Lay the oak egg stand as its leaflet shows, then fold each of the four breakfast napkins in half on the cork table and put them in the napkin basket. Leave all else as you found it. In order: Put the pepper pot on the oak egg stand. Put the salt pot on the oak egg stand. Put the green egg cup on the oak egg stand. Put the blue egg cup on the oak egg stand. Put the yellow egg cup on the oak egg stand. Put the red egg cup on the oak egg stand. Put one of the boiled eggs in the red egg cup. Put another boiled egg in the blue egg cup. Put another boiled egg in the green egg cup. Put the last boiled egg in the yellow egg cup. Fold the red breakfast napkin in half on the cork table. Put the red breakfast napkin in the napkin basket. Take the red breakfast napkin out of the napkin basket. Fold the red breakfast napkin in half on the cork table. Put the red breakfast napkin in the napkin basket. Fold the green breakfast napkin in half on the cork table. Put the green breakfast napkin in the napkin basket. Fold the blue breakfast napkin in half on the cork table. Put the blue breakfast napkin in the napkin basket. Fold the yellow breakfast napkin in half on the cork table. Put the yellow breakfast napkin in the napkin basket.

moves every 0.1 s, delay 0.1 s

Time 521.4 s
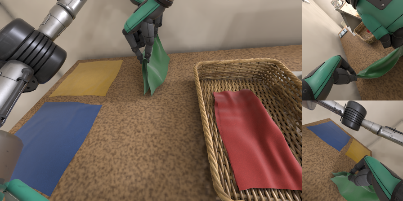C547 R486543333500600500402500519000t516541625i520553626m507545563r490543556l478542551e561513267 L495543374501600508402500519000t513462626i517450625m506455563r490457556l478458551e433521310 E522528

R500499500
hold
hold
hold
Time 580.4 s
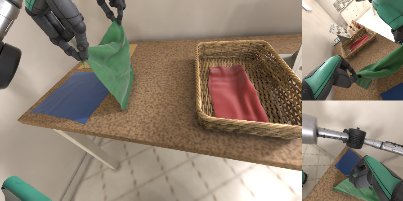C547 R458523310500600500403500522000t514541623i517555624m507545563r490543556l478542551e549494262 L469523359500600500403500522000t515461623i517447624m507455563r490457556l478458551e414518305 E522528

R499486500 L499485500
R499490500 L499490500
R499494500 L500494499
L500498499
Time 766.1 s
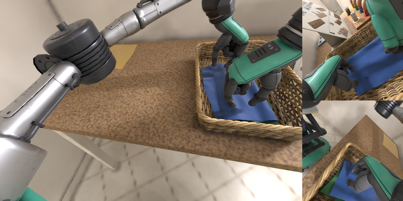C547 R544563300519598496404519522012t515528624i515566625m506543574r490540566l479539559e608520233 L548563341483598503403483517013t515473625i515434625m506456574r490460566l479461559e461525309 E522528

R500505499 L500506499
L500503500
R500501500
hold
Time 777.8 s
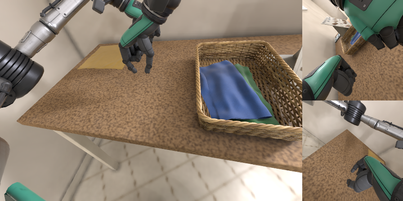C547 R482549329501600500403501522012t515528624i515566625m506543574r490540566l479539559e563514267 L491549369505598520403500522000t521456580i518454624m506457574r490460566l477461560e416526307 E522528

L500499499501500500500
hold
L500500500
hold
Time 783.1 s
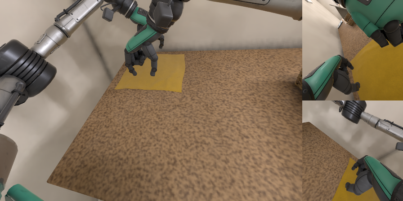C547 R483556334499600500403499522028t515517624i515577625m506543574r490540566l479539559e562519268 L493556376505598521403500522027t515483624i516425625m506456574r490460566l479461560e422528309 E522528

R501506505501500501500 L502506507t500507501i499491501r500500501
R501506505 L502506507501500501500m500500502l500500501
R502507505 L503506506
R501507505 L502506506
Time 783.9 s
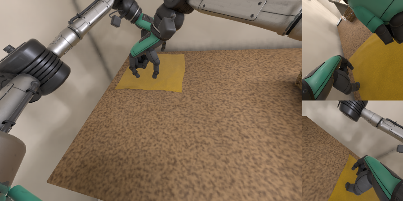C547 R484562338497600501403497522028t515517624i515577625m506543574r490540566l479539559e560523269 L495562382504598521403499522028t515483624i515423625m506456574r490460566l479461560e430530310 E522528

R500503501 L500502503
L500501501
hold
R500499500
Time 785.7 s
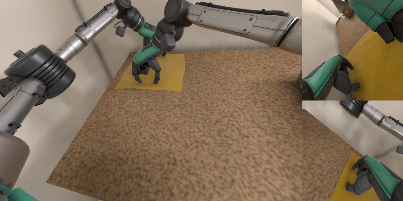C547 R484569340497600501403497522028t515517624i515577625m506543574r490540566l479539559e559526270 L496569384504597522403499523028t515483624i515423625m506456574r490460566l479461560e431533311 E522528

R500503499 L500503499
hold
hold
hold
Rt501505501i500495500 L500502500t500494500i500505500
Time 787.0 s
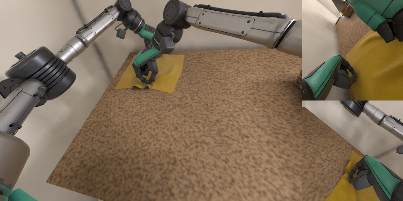C547 R484570339498600501402498522000t516541621i518549620m506543572r490540563l479540557e559526270 L496571384504597522403499522000t516457620i517448621m506457572r490460563l479461557e430534310 E522528

Rt503515494i502488495m500500497r500500497l501501498 Lt502482492i503518492m500500497r500500497
Rt500492503i497511504m500500504r500500504l500500503 Lt499511504i497490504m500500504r500500504l500500503
Ri498511504r500501504 L501500500i497490504r500500502l500500502
Rt500491504i498510504m500500502l500499504 Lt499509503i498491503r500500502
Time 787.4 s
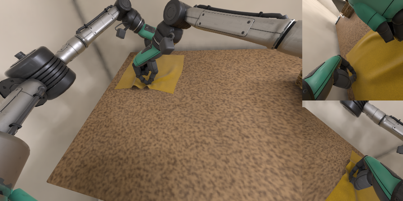C547 R484570340498600501403498522000t515540622i517554623m506543572r490540564l479540557e559526270 L496570384504597522403499522000t515460622i517447623m506457572r490460563l479461557e430534311 E522528

Rt501491503m500500501r500500501 Lt500505502i498493503r500500502l500500502
Rt501492502i499504501r500500501 Li498493502r500500502l500500502
R500500500t501492502 L500500500t500502501
Rt501492502 Li498492501
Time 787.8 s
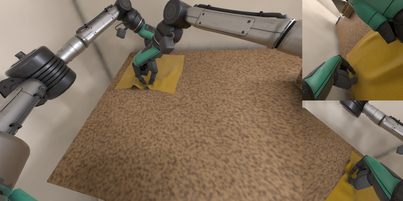C547 R484570340498600501403497522002t515535624i516560625m506543574r490540566l479539560e559526270 L496570384504597522403499523002t515466624i516442625m506456574r490460566l479460559e431534311 E522528

Ri500501500 Li499493501l500501500
R501501500t500494501i500499500 Li499494501
Lt500501500
hold
Rt500496501
Ri500501500 Li499496501
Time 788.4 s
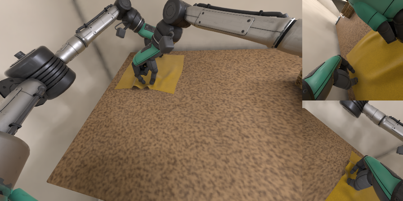C547 R484569339498600501403498522006t515531625i516561626m506543574r490540566l479539560e559526270 L496570384504597522403499523006t515468625i515438625m506456574r490460566l478461560e431533311 E522528

R501502500500500501500t500490500i499506500 Lt501506500i499490501
R502502500500500502500t500483500i499512500 L501499501t500511500i499483500
R502503500500500502500t500475499i499516500 L501498501t500516500i499475499
R502503500500500502500t500470498i500518500 L501497500t500517500i500473497
Rt500468496i500515500 L500497500500500499500t500515500i500487499
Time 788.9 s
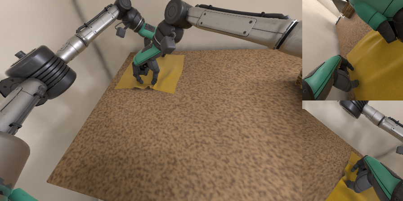C547 R484569339496600501403495522020t516522624i515572626m506543574r490540566l479539560e560527270 L496570384504597522403499523024t515478625i514422626m506456574r490460566l478461560e431533311 E522528

R503503500t500472496 L500498500i501499500
Rt501479497
Rt502490498
Rt501495500i500501500
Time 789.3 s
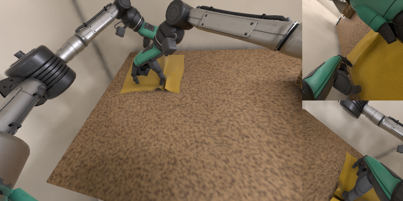C547 R484570339495600501403495522055t515495621i515586626m506543574r490540566l479539560e561527270 L496569384505597522403500523044t515492625i515410625m506456574r490460566l478461560e431533311 E522528

Rt500501500
Rt499505501
Rt499508501
Rt499509501
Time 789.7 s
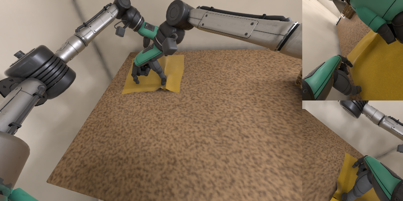C547 R485570339495600501403495522059t516491621i515587626m506543574r490540566l479539560e561527270 L496569384505597522403500523044t515493625i515412625m506456574r490460566l478461560e431533311 E522528

Rt498509501
L499500500
Rt498507500 L498501500
Rt498506500
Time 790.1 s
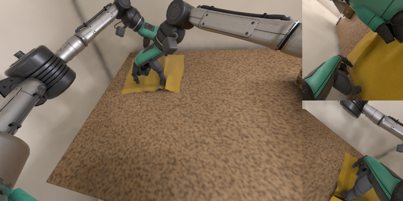C547 R485570339495600501403495522053t516497622i515587626m506543574r490540566l479539560e561527270 L496569384505597522403500523044t515493625i515412625m506456574r490460566l478461560e431533311 E522528

Rt498506500
Rt498506500 L499500501
hold
Rt498505500
Rt499505500
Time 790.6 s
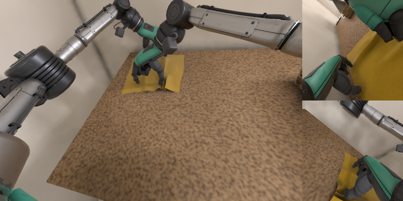C547 R485569339495600501403495522048t514502623i515587626m506543574r490540566l479539560e561527270 L496569384505597522403500523044t515493625i515412625m506456574r490460566l478461560e430533311 E522528

Rt499506500
Rt499506500 L500500500
Rt499506500
Rt500506500
R499501500t500503501i500497500
R500498500500500500500t501502501i500491500
R503495499500498499500t501509501i500495500r500500499l500500499
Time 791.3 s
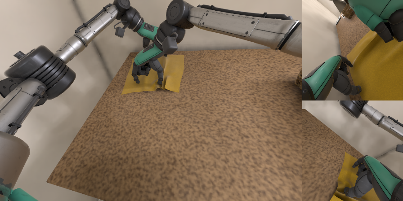C547 R485569339495600501403495522045t514505623i515587626m506543574r490540566l479539560e561527270 L496569384505597522403500523044t515493625i515412625m506456574r490460566l478461560e430533311 E522528

R506494495500494498500t501502501i500501500r499500500l500500499
R507496493500490498500t500504500i500498500l500501500
R506498493499490499500t500503500i500496500l500500501
R504499495499492499500t500503500i500496500
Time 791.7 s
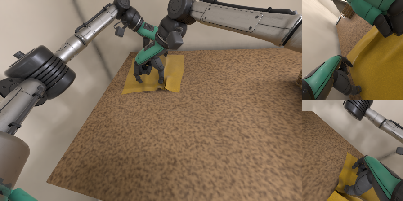C547 R487568338498600501401498516038t515510625i515583626m506543574r490540566l479539559e561526270 L496569384505597522403500523044t515493625i515412625m506456574r490460566l478461560e430533311 E522528

Rt500504500i500497500r501500500
Ri500495500
Rt501515498i502484497m500500498r500500498l501500498
Rt500502500i500501500m500501500r499500500l500500499
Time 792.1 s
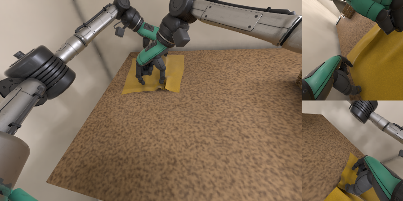C547 R488567336499600500400499507030t515514624i515577626m506543574r490540566l478539560e560526270 L496569384505597522403500523044t515493625i515412625m506456574r490460566l478461560e430533311 E522528

Ri500505500m500500501r500500501
Rr500500501l500500501
R500500499t500498500i500502500
R500502499500499499500t500497500i499502500
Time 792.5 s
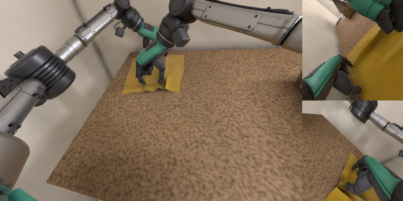C547 R488567336499600500400499507028t515517624i515577625m506543574r490540566l478539559e560526270 L496569384505597522403500523044t515493625i515412625m506456574r490460566l478461560e430533311 E522528

R500504500t500498500
R499504500500500499500i500502500
R500504500
R500503500
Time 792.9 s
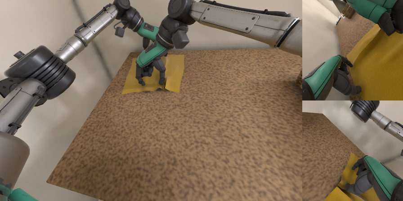C547 R488569336500600500400500507031t515515624i515578625m506543575r490540566l478539560e559527270 L496569384505597522403500523044t515493625i515412625m506456574r490460566l478461560e430533311 E522528

R500503499
hold
hold
R499502500t501502500i500498500
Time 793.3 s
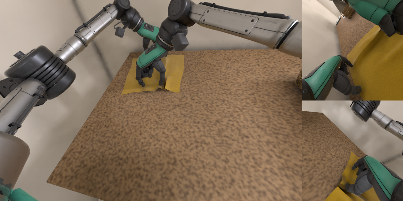C547 R488570337500600500400500507031t514515624i515579625m506543575r490540566l478539560e560527270 L496569384505597522403500523044t515493625i515412625m506456574r490460566l478461560e430533311 E522528

R497502500t501508500i500493500
R496503500t501513500i500488500
R497503500i500488500
R497503500t500512500i500488500
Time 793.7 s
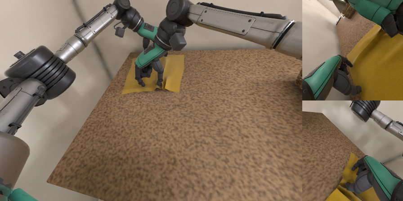C547 R487569337500600500400500507023t515520625i515574626m506543574r490540566l478539560e559527270 L496569384505597522403500523044t515493625i515412625m506456574r490460566l478461560e430533311 E522528

R498503500t500507498i501491498m500500499
R499503500t502520494i504477493m500500497r500500497l500500498
R499503500t503531487i506466486l501500497
R499502500t503529488i505470487m500500497r500500497
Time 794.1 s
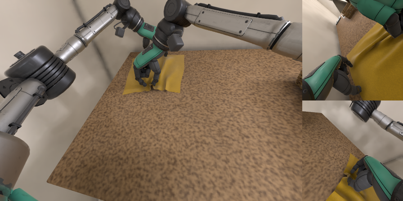C547 R486570336500600500400500507000t516537622i517556622m506543572r490540565l478539559e558527270 L496569384505597522403500523044t515493625i515412625m506456574r490460566l478461560e430533311 E522528

R499500500t502521491i503481491m500500497r500500497l501501497
Rt502519492i503483492m500500497r500500497
Rt501516493i502485493m500500497r500500497l501500498
Rt501512496i502489496m500500497r500500497l500500498
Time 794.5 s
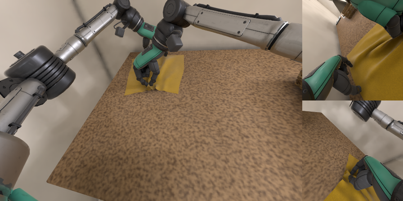C547 R486570337501600500400501507000t516540621i517554622m506543569r490540561l479540555e557528270 L496569384505597522403500523044t515493625i515412625m506456574r490460566l478461560e430533311 E522528

Rt501507498i501493498m500500497l500500498
Rt500503500i500497500m500500497r500501497l500500498
Rt500501500i500499500m500500497l500501498
Rt500500501i500500501m500501498
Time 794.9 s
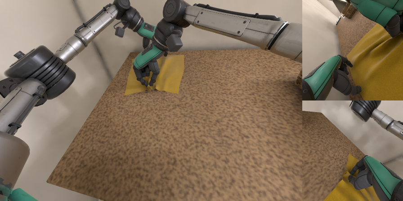C547 R486570337500600500400501507000t516539622i517554623m507543565r490541558l479540553e557528270 L496569384505597522403500523044t515493625i515412625m506456574r490460566l478461560e430533311 E522528

Rt500499501i500501501m500501500r500502500l500501500
Rt500498501i500502501m500501502r500501501l500500501 L499499499500498500500t500498500i500507501
Rm500500503r500500503l501500503 L497499498500495500500
Rt499497501i499503501m500499504r500499503l501499503 L496499497500493500500
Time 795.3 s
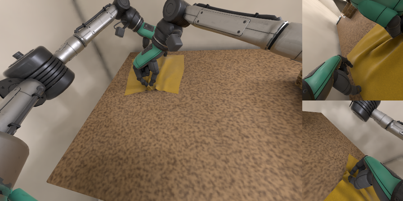C547 R485570337500600500400500507000t516539623i517554624m507544565r490542558l478541553e557527270 L495569384504597522402500520041t515492625i515416625m506456574r490460566l478461560e430533311 E522528

Rm500499504r500499503l501499503 L496499496499493500500t500498500i500502500
Rm500500504r500499503l500499502 L498500496499494500500t500498500
Rt500497501l500500502 L498502497500496500500t500498500
Rt500496501m500500502r500500502l500500502 L499503498t500497500
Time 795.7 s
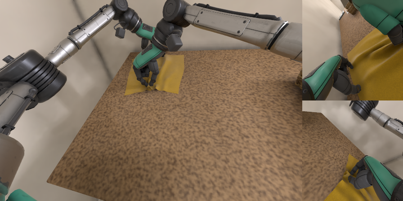C547 R485570337500600500400500507000t515539623i516554624m507543570r490541562l479540556e557527271 L494569383502598522401500511038t515491625i515419626m506456574r490460566l478461560e424534309 E522528

Ri500503501 L500503499500499499500i500504500
Rm500500502r500500501 L501503500t500500499i500500499
Ri499504501r500500501l500500501 L500503500500500500500t500499500i500499500
L500503500
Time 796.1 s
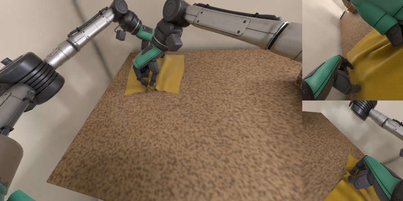C547 R486570337500600500400500507000t516538623i517555624m507544572r490540564l479540558e557527271 L494570382503597522400500509035t515489624i515421625m506456574r490460566l478461560e422535309 E522528

hold
Lt501498500
hold
Rr500500501
Lt501495500i500505500
Lt501489500i500511500
Lt501488500i500512500
Lt500488500i500513500
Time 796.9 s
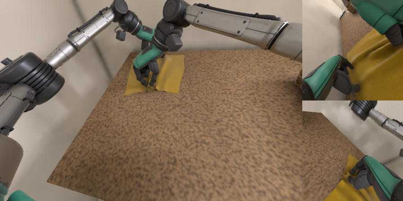C547 R486570337501600500400501507000t515538623i516555624m507544573r490541565l479540558e557527271 L494570382502597522400500509032t514487625i515422626m506456574r490460566l478461560e422535309 E522528

Lt501488500i500507500
Lt501488499i501509499
Lt501494499i501511498
Lt503480494i504524493m500500497r500499498l501499498
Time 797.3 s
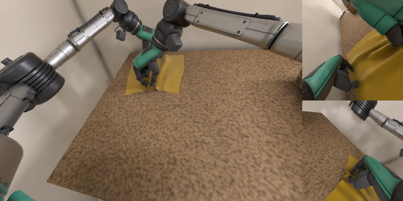C547 R486570337500600500400500507000t515538623i516555624m507544573r490541565l479540558e557528271 L494570382502597522400500509017t514476625i515432626m506457574r490460566l478461560e422535309 E522528

Lt504469489i506530487r500500497
Lt504471489m500500497r500500497l501499497
Lt502485495i502511495m500500497r500500497
Lt500508503i498485505m500500503r500500503l500501502
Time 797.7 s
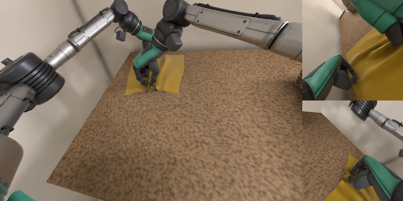C547 R485570337500600500400500507000t515537623i516556624m507544573r490541565l479540558e557527271 L494571382502598522400500509000t515462621i518453620m506456571r490460563l479460557e422535309 E522528

Lt500507503m500500502r500500502l500500502
Lm500500504l500500502
Lt500506502i498491502r500500501l500500501
Lt500506502i498493502
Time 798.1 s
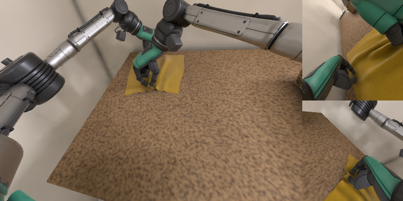C547 R485570337500600500400500507000t515537623i516556624m507544573r490541565l479540558e557527271 L494570382502597522400500510001t515465623i517442624m506456573r490460565l479461559e422535309 E522528

Li498493502
L500502501t501511501i498489501
L500500501499500501500t501518500i498483500
L500498502498500501500t501525499i499476499
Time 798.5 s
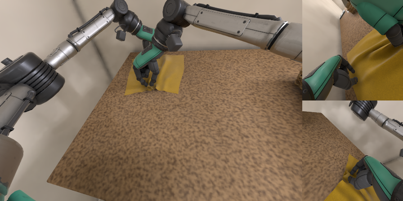C547 R485570337500600500400500507000t515537623i516556624m507544573r490541565l479540558e557527271 L494570382503597522400500510006t515468624i515437626m506456575r490460566l479461559e423535309 E522528

L501496503496501501500t501529498i500478499
L501495503495501500500t500513499i501491499
L502497503494501500500t499501500i501500500
L502499503494501501500t499494501i501504501
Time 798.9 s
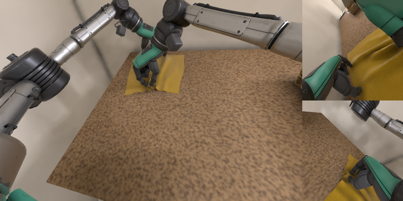C547 R485570337500600500400500507000t515537623i516556624m507544573r490541565l479540558e557527271 L494569383502599517401500510048t516497623i514411625m506456575r490460566l479461559e427534310 E522528

L502499502494500501500
L501500501496500500500
L500500501498500500500t500499500
L500501501
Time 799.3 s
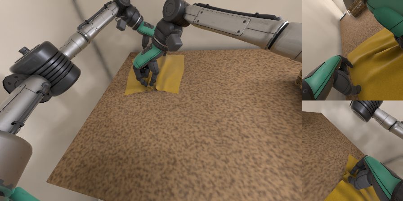C547 R485570337500600500400500507000t515537623i516556624m507544573r490541565l479540558e557527271 L495568383501600509401500511041t515492624i515415626m506456575r490460566l479461559e435532311 E522528

L500502500
L500504500
L500504500
L500504500
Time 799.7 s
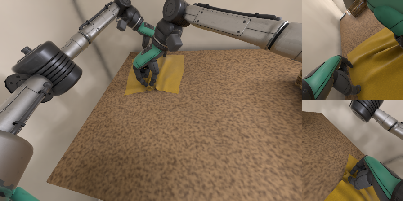C547 R485570337500600500400500507000t515537623i516556624m507544573r490541565l479540558e557527271 L495569383501600508401500511040t515491624i515415626m506456575r490460566l479461559e436532311 E522528

L500503500
L500503500
hold
hold
hold
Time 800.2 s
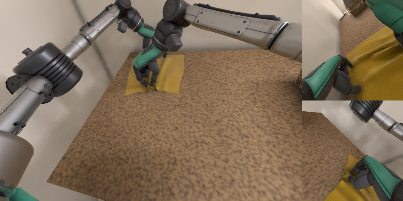C547 R485570337500600500400500507000t515537623i516556624m507544573r490541565l479540558e557527271 L495570383501600509401500511040t515491624i515416626m506456575r490460566l479461559e435533311 E522528

Lt500491500i500508500m500500498r500500499l500500499
Lt501481498i501518498m500500497r500500497l500500497
Lt502473496i502526496m500500497l501500497
L499503501t502477496i502522496m500500497r500500497
Lt501489498i501510498m500500497r500500497l501499498
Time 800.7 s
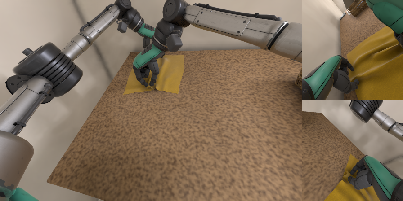C547 R485570337500600500400500507000t515537623i516556624m507544573r490541565l479540558e557527271 L495570383501600508401500511011t516471622i516435623m507456572r490460563l479461557e435533311 E522528

Lt500498501i500501501m500500497l501499498
L500500500t499503502i499497502m500500497r500500497l500500498
Lt499504502m500500497r500500497l500500498
Lr500500498
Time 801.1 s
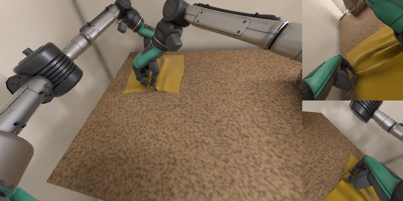C547 R485570337500600500400500507000t515537623i516556624m507544573r490541565l479540558e557527271 L495570383501600508401500511003t516466622i517440623m507456568r491460560l479460554e436533311 E522528

Lt499507502i499493502m500500501r500500501l500500501
Lt499513502i499487502m500500505r499500504l500500503
Lt499518502i499483502m500500504r500501504l500501503
Lt500516501i499484501r500500502
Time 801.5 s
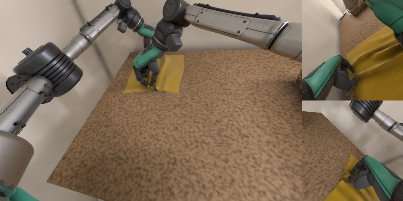C547 R485570337500600500400500507000t515537623i516556624m507544573r490541565l479540558e557527271 L495570384501600508401500511012t515472624i516434625m507457570r490460561l479460555e436533311 E522528

Lt500514500i499486500m500500502r500500502l500500502
Lt500511500i499489500m500500504r500500502l500500502
Lt500508500
Lt500506500i500495500r500500502l500500502
